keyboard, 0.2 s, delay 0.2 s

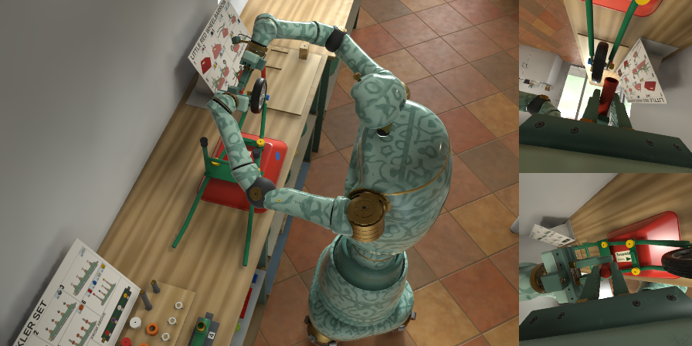R -59 1236 1277, -38 75 -54, 23 64 73, 20. L -64 1263 1261, 25 56 79, -96 1 29, 20. Base. Camera 2391, 0 80 59, 100 0 0

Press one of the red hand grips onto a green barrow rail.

R> z12 L> x20
